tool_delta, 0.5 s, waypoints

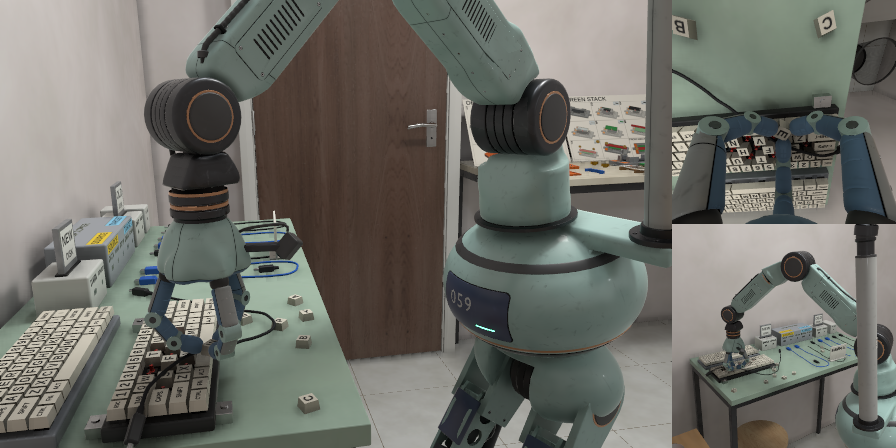R -142 274 564, 0 100 -1, -44 -1 -90, 16, tips 0 -16 132, 14 8 133, -14 7 132. Base. Camera 1173, -1 23 97, 100 2 0

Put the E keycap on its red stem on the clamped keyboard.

R450531499500500588485t500501500i496498497m503498498 B500500500
